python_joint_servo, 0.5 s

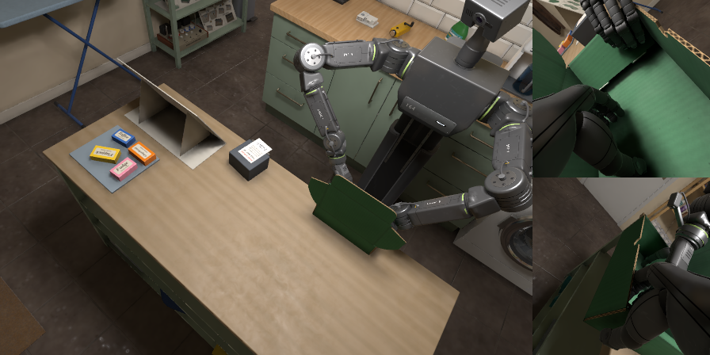R joints 92 46 -137 118 37 -14 22, 393 -113 882, 16 -2 -99, 15 99 1, 48, tips 13 12 105, 18 72 105, 4 73 105, -11 69 102, -23 68 92. L joints 93 18 -143 92 -18 2 104, 472 31 854, 5 1 -100, -22 98 -1, 58, tips 13 -3 104, 17 -73 105, 3 -75 105, -11 -75 102, -24 -77 91. Torso joints 807. Base. Camera 1210 35 1918, -51 -30 -81, -63 77 12
right.servo_j([1.602, 0.798, -2.384, 2.053, 0.645, -0.243, 0.385])
right.gripper.move(0.048)
right.move_thumb(0.013, 0.012, 0.105)
right.move_index(0.018, 0.072, 0.105)
right.move_middle(0.004, 0.073, 0.105)
right.move_ring(-0.011, 0.069, 0.102)
right.move_little(-0.023, 0.068, 0.092)
left.servo_j([1.623, 0.316, -2.494, 1.600, -0.311, 0.030, 1.807])
left.gripper.move(0.058)
left.move_thumb(0.013, -0.003, 0.104)
left.move_index(0.017, -0.073, 0.105)
left.move_middle(0.003, -0.075, 0.105)
left.move_ring(-0.011, -0.075, 0.102)
left.move_little(-0.024, -0.077, 0.091)
torso.move(0.807)
base.move(0.000, 0.000, 0.000)

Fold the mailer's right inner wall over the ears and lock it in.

right.servo_j([1.555, 0.810, -2.356, 1.998, 0.647, -0.220, 0.409])
right.gripper.move(0.041)
right.move_thumb(0.013, 0.019, 0.105)
right.move_index(0.018, 0.070, 0.105)
right.move_middle(0.003, 0.073, 0.105)
right.move_ring(-0.011, 0.070, 0.102)
right.move_little(-0.024, 0.065, 0.092)
left.servo_j([1.602, 0.311, -2.493, 1.577, -0.315, 0.035, 1.803])
left.gripper.move(0.057)
left.move_thumb(0.013, -0.004, 0.104)
left.move_index(0.018, -0.073, 0.106)
